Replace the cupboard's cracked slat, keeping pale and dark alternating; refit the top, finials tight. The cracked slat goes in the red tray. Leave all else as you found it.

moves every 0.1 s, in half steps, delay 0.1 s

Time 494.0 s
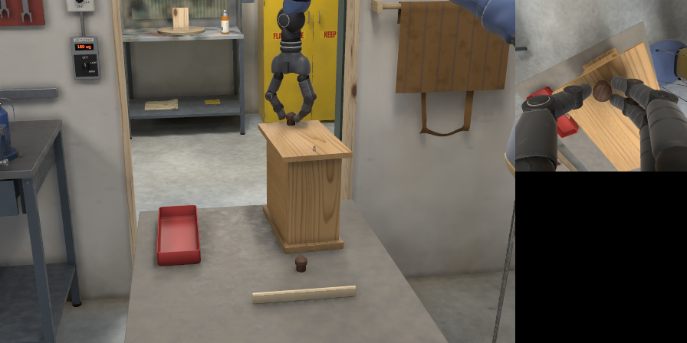C520 R520624707500600500590500457028t500474677i515525678m485525678e603513776

R504498499500592498500
R505496497500592498500
R504498499500592498500e497518506
R502498498502594498500
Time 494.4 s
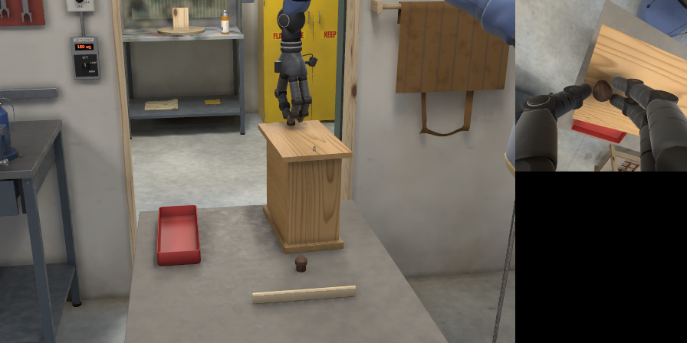C520 R521624707500600500540500408028t500474677i515525678m485525678e603517777

R503498496502594498500e495514503
R503496496500592498500
R505496497500592500500e501514506
R505498497500592498500
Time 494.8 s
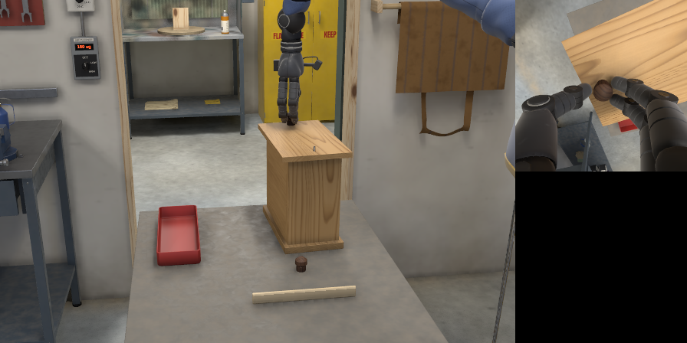C520 R521624707500600500470500405028t500474677i515525678m485525678e602519778

R505496497500592498500e497514504
R503496496500592498500
R503498494500590500500e499510504
R503498496500590500500e503486496
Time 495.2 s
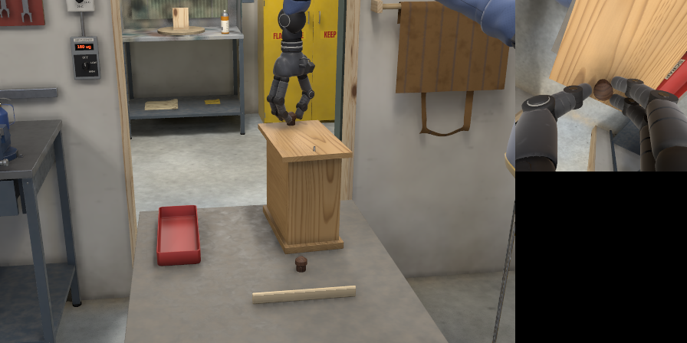C520 R521624707500600500415500448028t500474677i515525678m485525678e602522779

R503496496500590498500e501484494
R503496494500590498500
R503496496502586498500
R502498498500554500500e500508502
